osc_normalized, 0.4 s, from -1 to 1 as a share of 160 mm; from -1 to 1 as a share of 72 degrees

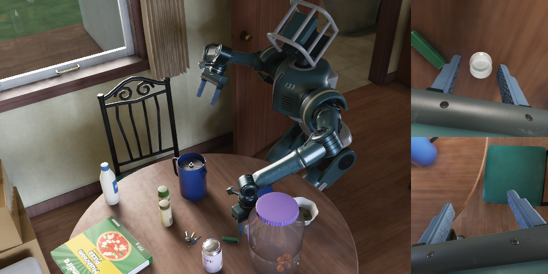R 424 -128 245, 50 19 -84, 36 -93 1, 80. L 476 445 26, -1 1 -100, -98 -17 1, 55. Base. Camera 956 1509 1317, -24 -76 -60, -94 34 -5

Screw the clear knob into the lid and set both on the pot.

[0.000, 0.000, 0.000, 0.000, 0.000, 0.000, -0.46, 0.000, 0.000, -0.004, 0.002, -0.003, 0.000, 0.73, 0.000, 0.000, 0.000]
